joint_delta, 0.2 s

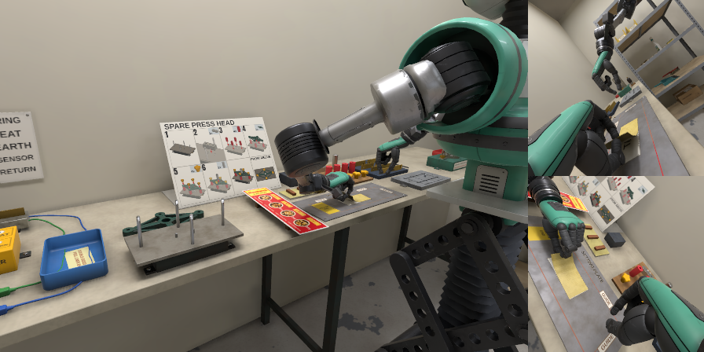R joints 99 76 -123 129 43 -38 49, 401 -205 97, 1 0 -100, 90 44 1, 0, tips 15 36 124, 16 58 125, 6 43 74, -10 40 66, -22 39 60. L joints 55 38 -92 82 -12 36 60, 415 -30 27, 4 -64 -77, -3 77 -64, 0, tips 18 -38 107, 19 -50 108, 7 -45 62, -10 -43 56, -22 -42 51. Torso joints 326. Base. Camera -264 807 424, 78 -54 -31, -56 -83 3

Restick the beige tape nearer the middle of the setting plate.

R506473491469584554366500t500501500i500500500m500500500r500500500l500500500 L500500500499500501500500t502482488i504515487m500500500r500500501l500500500
